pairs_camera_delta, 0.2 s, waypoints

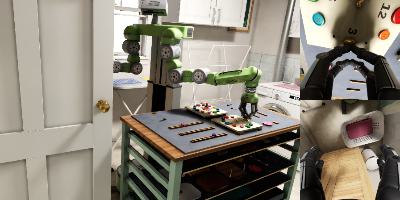R -540 -100 1850, -6 96 27, 29 28 -92, 126, tips 18 -74 147, 18 74 147, -18 74 147, -18 -74 147. L 578 93 1494, 3 94 35, -67 -24 70, 0, tips 18 8 145, 18 -6 144, -18 -6 146, -18 6 146. Base. Camera 522, 6 -96 -27

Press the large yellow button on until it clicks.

R: position x=+1 y=-1 z=-2 rotation rx=+0.1 ry=+0.0 rz=+0.1 thumb thumb_x=+0 thumb_y=+0 thumb_z=+0 index index_x=+0 index_y=+0 index_z=+0 middle middle_x=+0 middle_y=+0 middle_z=+0 ring ring_x=+0 ring_y=+0 ring_z=+0 | L: position x=-6 y=-32 z=-21 rotation rx=+0.5 ry=+0.1 rz=-0.8 grip=+42 thumb thumb_x=+0 thumb_y=+21 thumb_z=+2 index index_x=+0 index_y=-24 index_z=+2 middle middle_x=+0 middle_y=-23 middle_z=+1 ring ring_x=+0 ring_y=+23 ring_z=+1 | base forward=+0 left=+1 turn_left=+0.0
